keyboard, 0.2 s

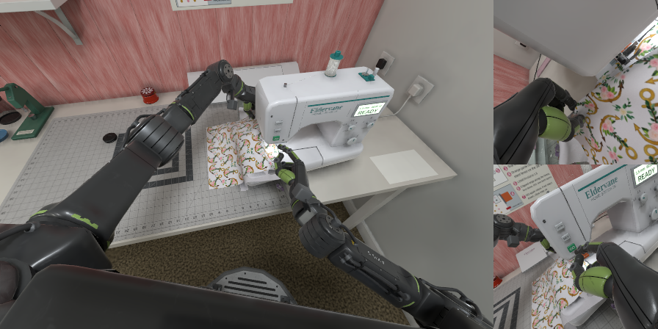R 64 424 311, -69 41 60, 60 -14 79, 0, tips 32 78 95, 29 110 121, 5 40 64, -10 37 59, -22 37 55. L 27 482 596, 1 98 20, -98 4 -19, 0, tips 19 -45 122, 18 -59 124, 6 -45 62, -10 -43 56, -22 -42 51. Base. Head 8 53. Camera 580, 0 80 60, 100 0 0

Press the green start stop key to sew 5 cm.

R> a1 w6 q1
